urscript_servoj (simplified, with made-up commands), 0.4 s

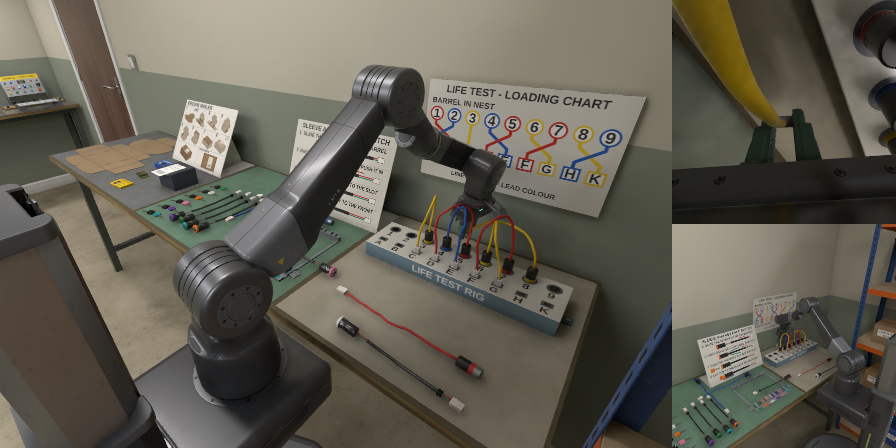R joints 9 64 50 12 57 98, 754 -129 57, 18 15 -97, -92 38 -12, 16. Torso joints 466. Base. Camera -144 -414 605, 65 56 -51, 65 -76 -2
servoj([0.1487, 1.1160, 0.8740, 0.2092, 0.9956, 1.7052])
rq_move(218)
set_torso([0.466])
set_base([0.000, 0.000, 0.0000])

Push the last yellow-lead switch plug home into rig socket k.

servoj([0.2204, 1.0056, 0.7963, 0.2230, 1.2975, 1.2279])
rq_move(255)
set_base([0.000, 0.000, 0.0001])
